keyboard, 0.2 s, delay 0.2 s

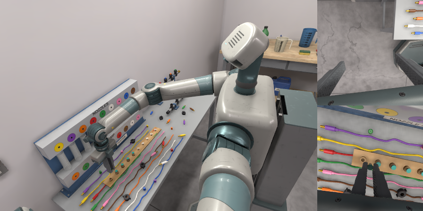R -319 800 599, 0 100 0, 48 0 88, 14. L -290 616 139, 0 100 0, 40 0 91, 128. Base. Camera 876, -5 57 82, 100 9 0

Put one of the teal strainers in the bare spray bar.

R> d25 r2 w41 e1 x4
